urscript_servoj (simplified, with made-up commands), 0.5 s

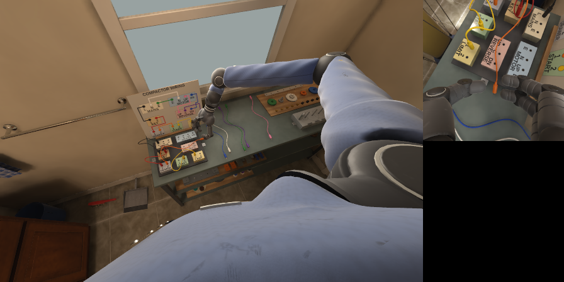R joints 69 46 -93 104 -62 2 123, 644 -138 948, -15 39 -91, 93 37 0, 27, tips 0 -26 159, 15 24 160, -15 24 160. Torso joints 934. Base. Head -19 58. Camera 122 -30 1734, 49 -17 -85, -33 -94 0
servoj([1.2112, 0.7989, -1.6245, 1.8177, -1.0854, 0.0355, 2.1480])
rq_move(209)
set_thumb([0.000, -0.026, 0.159])
set_index([0.015, 0.024, 0.160])
set_middle([-0.015, 0.024, 0.160])
set_torso([0.934])
set_base([0.000, 0.000, 0.0000])
set_head([-0.3348, 1.0166])

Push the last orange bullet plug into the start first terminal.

servoj([1.2243, 0.7981, -1.6197, 1.8590, -1.1178, -0.0734, 2.3669])
set_middle([-0.015, 0.025, 0.160])
set_base([0.000, 0.000, -0.0004])
